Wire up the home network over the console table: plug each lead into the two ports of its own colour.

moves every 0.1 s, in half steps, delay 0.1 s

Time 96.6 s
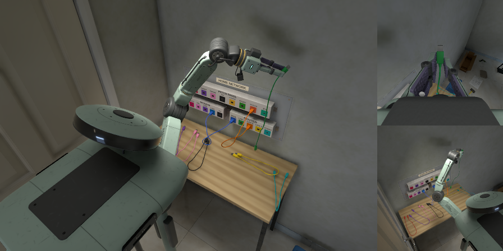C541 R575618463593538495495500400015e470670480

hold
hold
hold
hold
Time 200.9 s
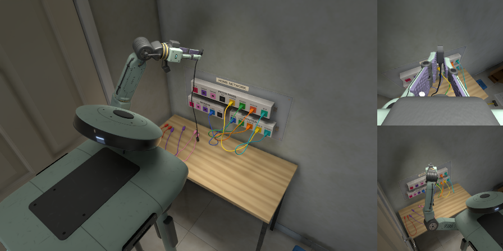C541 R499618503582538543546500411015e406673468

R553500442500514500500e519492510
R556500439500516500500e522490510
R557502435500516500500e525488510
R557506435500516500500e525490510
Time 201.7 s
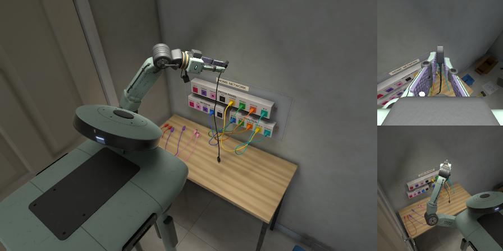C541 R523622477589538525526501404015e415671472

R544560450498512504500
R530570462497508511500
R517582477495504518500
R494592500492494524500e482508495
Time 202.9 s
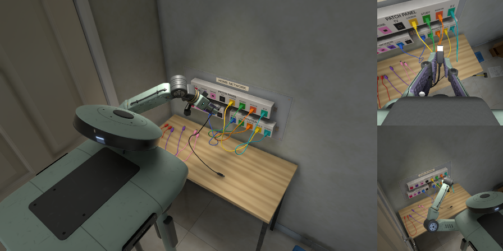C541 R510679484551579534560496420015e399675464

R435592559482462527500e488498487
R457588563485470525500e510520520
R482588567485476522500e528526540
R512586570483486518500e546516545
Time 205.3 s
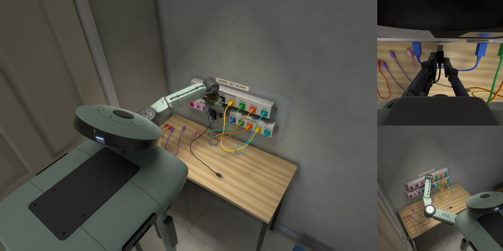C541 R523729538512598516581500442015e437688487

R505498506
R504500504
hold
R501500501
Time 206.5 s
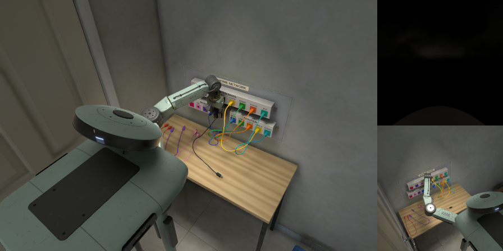C541 R525729541512598517581500442015e440689488

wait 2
R505500506503500497500
R500500500500500500512
hold
R500500500
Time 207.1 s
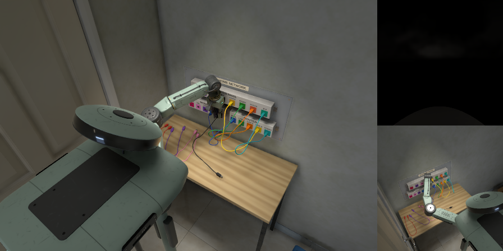C541 R525729541512598516581500442017e440689488

hold
R499498499
R497494497
R493486493e493486495
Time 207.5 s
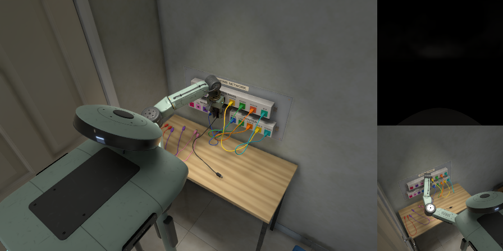C541 R525728541512598517581500442027e440689488

R489474485
R486462478
R483452472
R481440466500500500473
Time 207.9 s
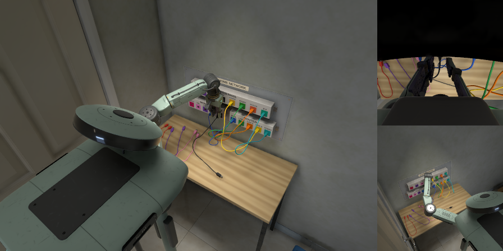C541 R522722537512598517581500442027e436684486

R481430461e483460481
R481424455e483456478
R481420449e486458478
R483420442499504501500e487460477
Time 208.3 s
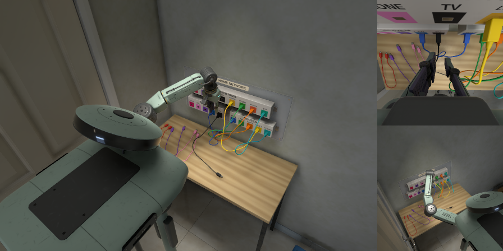C541 R518706528513598517581500442012e432675482

R487432431500512503500e486464478
R489450419498520504500e483474481
R493474402500534506500e477488486
R496494388502546509500e475498490
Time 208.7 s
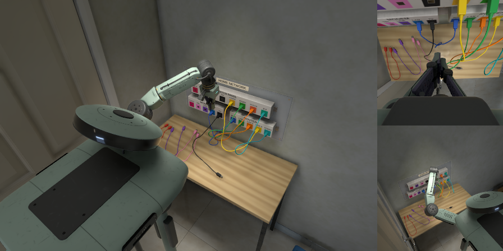C541 R515694514513598516576501435000e429670478

R499506380505552509500e479504495
R498512375507556510500e485506498
R499518380507556510500e494508503
R499528385507558510500e501512507
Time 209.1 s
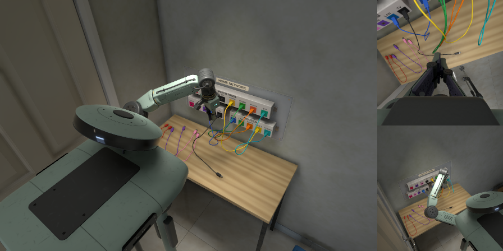C541 R514694489512598517548509412000e424670476

R501548405507558510500
R501570432505558509500
R501598459501560510500
R500616479495558510500e495578531
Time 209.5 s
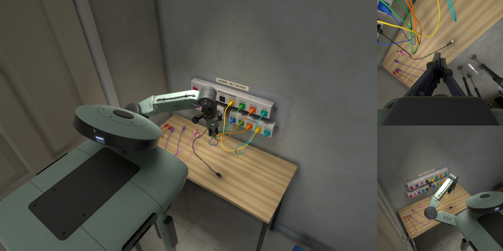C541 R514706468513598517501517402000e425680481

R501622489490556507500e478562514
R499624493484558503500e475578514
R500624494479558500500e482608519
R502628496477558499500e489618515
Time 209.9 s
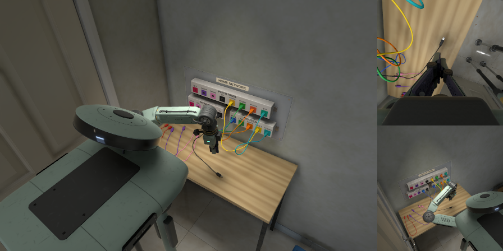C541 R514733465513599503458508409000e421698485

R505616503483548496500e493606507
R511602509490538495500
R516582518495526497500
R517564525499514499500e504536502
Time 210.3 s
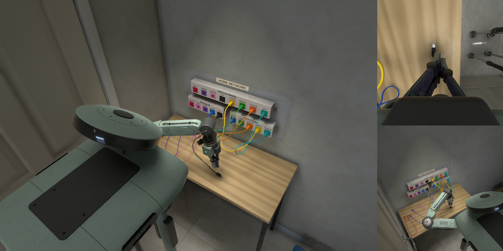C541 R516755466513598488433500426000e420715486

R514540522
R511520515501502499527
R505508506
hold
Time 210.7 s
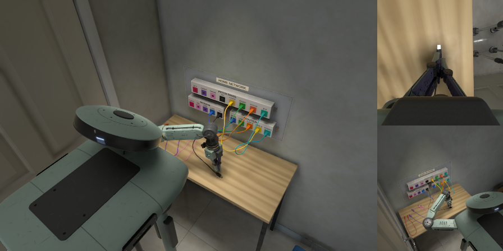C541 R519765470513598486427500431001e422720486

hold
hold
hold
hold
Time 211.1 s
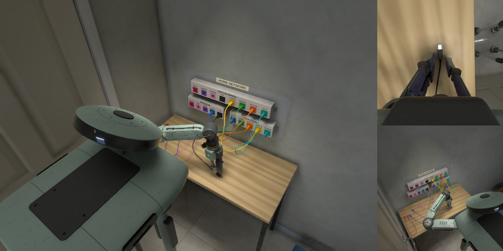C541 R519765470513598486427500431027e422720487

hold
R500510500497496497497
R499522499495492494496
R499530499495494497500
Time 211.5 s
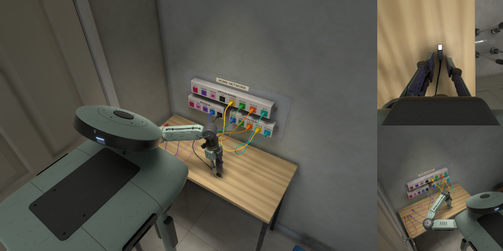C541 R519768470516598485430500429027e420723486

R500532500496496498500
R500526500
R500518500
hold
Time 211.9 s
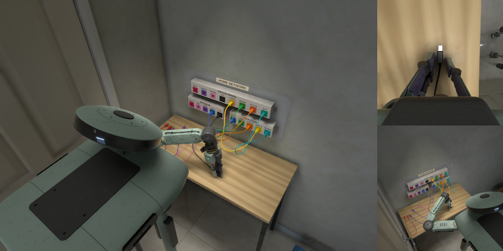C541 R519773470517597483431499428023e419727485

hold
hold
R499500501500500500477
hold
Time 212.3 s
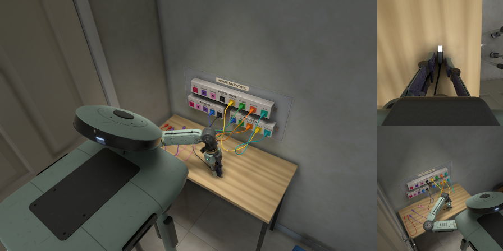C541 R519773470517597483431500428020e419727484

R500500500
hold
hold
hold
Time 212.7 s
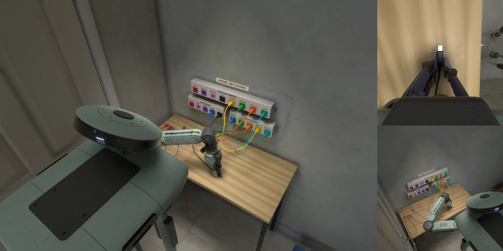C541 R519773470517597483431499428012e419727484

hold
hold
hold
hold
R500492500
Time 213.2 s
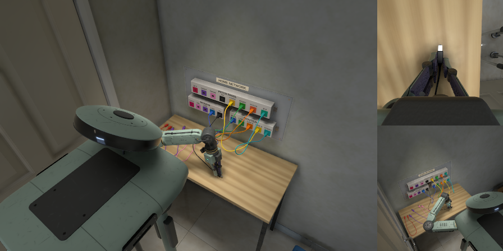C541 R519773470517597483431500428012e419727484

R500482500
R497468497
R493454493e497472503
R482446489499496499500e483472496
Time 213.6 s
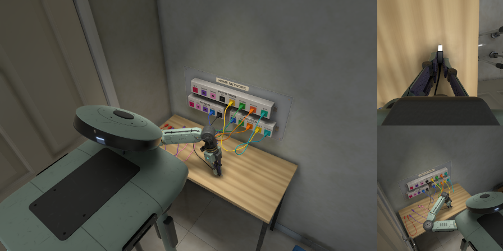C541 R518768470517597483431500428012e419724485

R470442487496488496500e463482485
R452442497489476488500e430500464
R438440512482466483500
R433438530474456480500
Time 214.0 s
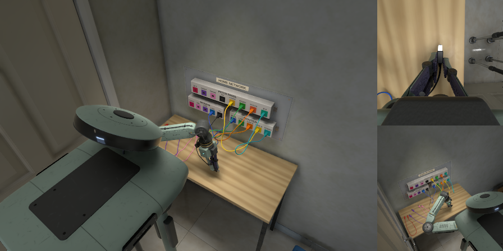C541 R510756469525595482441500419012e405723478

R431430543467450478500
R438420545463448477500e430524434
R448410541459448478500e441510443
R460398533454450479500e461498460
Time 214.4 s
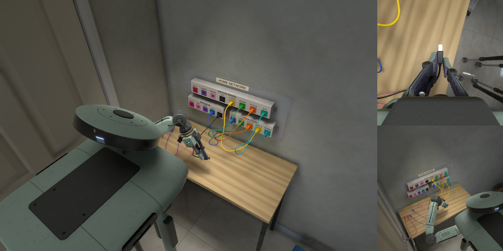C541 R496739477549583474473485405012e389728463

R467390527452454479500e475492472
R472388523449458479500e480486478
R473388524444460480500e480484480
R481394530441464483500e490486492
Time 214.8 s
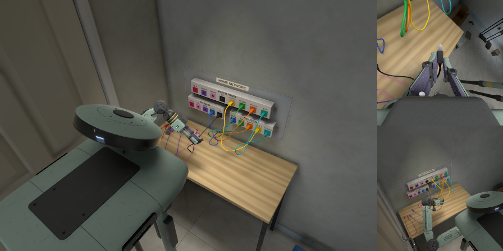C541 R489716483570563467500453412012e384725458

R495408539440468481500e497488500
R518432556436470482500e516502518
R537458571436474482500e540536539
R556478584434480484500e564558556
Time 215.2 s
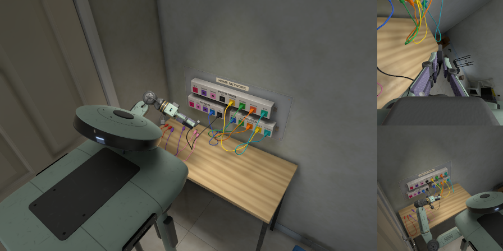C541 R489698493585537463510419443012e387726462

R567494593434484484500e580570560
R569500592441488485500e586564554
R568504587448490487500e589556549
R562512578464494492500e577534541
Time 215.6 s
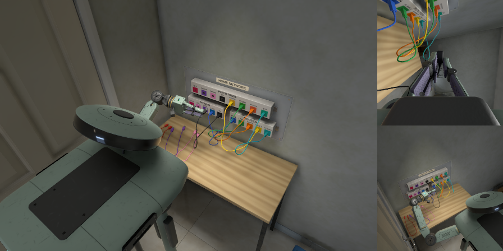C541 R501696509591512461505402481012e400737471

R556516571478496496500e562506536
R549518564490498498500e552492531
R544520558497498500500e549484531
R541522552e545484527
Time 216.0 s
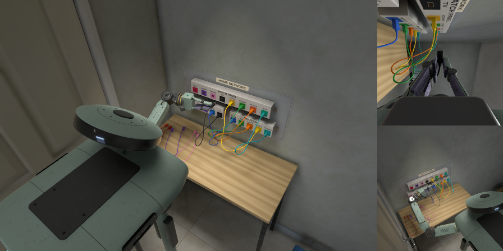C541 R513699527592500462500400501012e418739481

R536518543e538484522
R525512531e529488514
R515506519e518492508
R507504507e507496505
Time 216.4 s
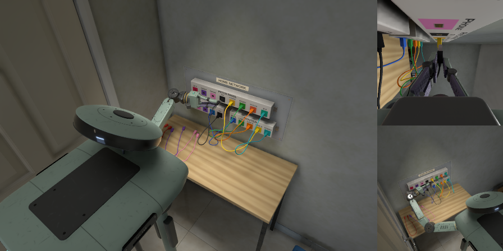C541 R520703535593500462501400501012e424736484

hold
R500500500
hold
R501500501
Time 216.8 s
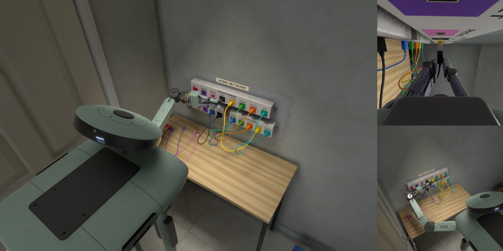C541 R520703536593500462501400501012e424736484

R507500507
R511498512e524500508
R511498515e526500509
R511500515497500500500e522500507
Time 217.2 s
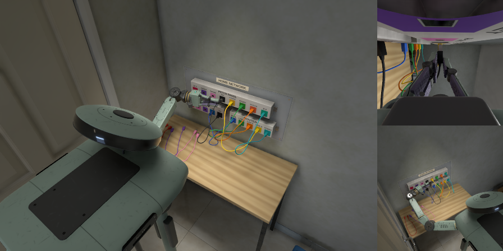C541 R522703538593501462501400501012e428736486

R505500509
hold
R501500501
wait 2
R505500506
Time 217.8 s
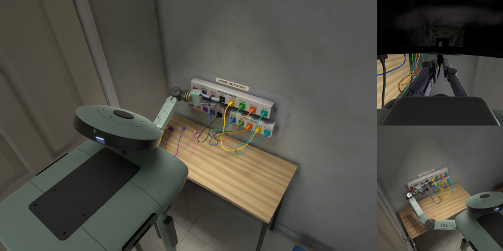C541 R523703539592500462501400502012e430736486

R508500512
R509502513500498500500
R508504515500496500500
R509504516500494500500
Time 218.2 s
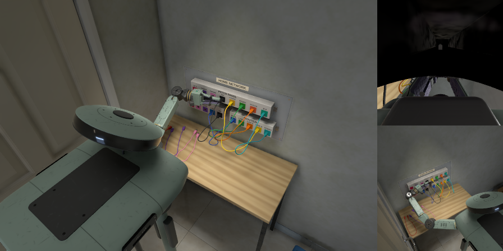C541 R524703541592500462501400502012e432735487

R509506516
R509506516500494500500
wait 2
R504502507500496500500
R500500500500498500515
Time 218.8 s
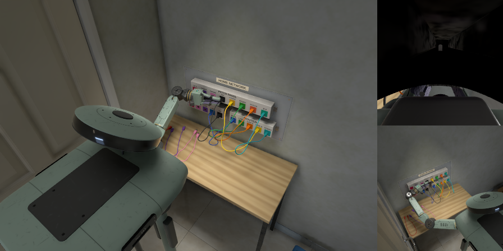C541 R524703541592500462501400502012e432735487

R499500499500500500500
hold
hold
hold
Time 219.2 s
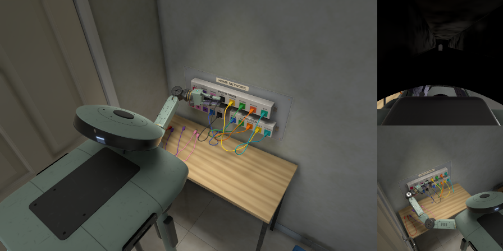C541 R524703541592500461501400502027e432735487

hold
hold
R493500501
R483500499
R468500497
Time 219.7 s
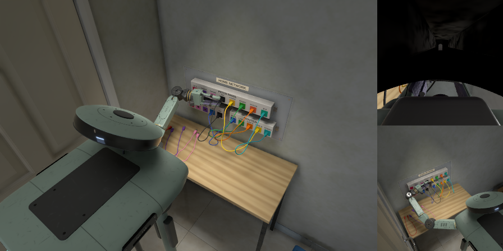C541 R523703541592500462501400502027e431735487

R455500495501500501500
R442500493504500510500
R434502487508500517500e450476489
R432502481513500529500
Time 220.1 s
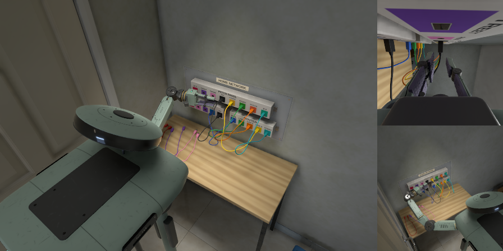C541 R512703539592505462505400500027e423734485

R430506479516500542500
R433514482521500551500
R435526491527500554500
R440544505527500554500e468434488
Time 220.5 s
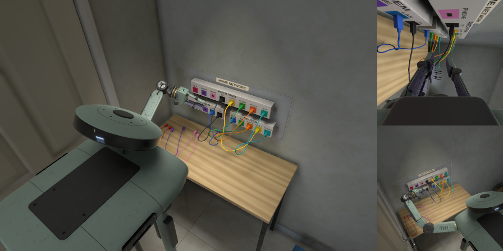C541 R499705535587534465532406489027e414725483

R444560518530498554500e472438490
R455572524530498551500e481458490
R460578525533498551500e484468491
R474572518531498550500e486472491
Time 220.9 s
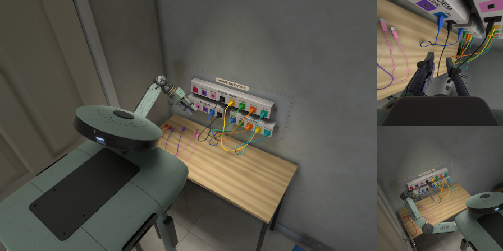C541 R486719539564574480568433470027e407711480

R481566515531496550500e489470491
R488562511530496546500e490472492
R488566508528498540500e493480495
R491574511522500534500
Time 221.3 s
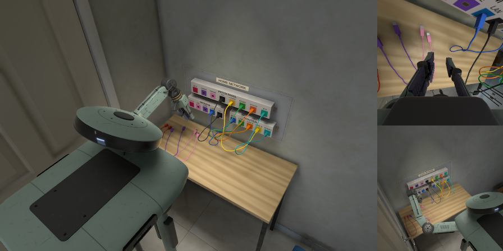C541 R482734542534594500586469460027e405706478

R494584514518498532500
R506576524514500528500
R516560536512500522500
R526534544509500513500e544494525
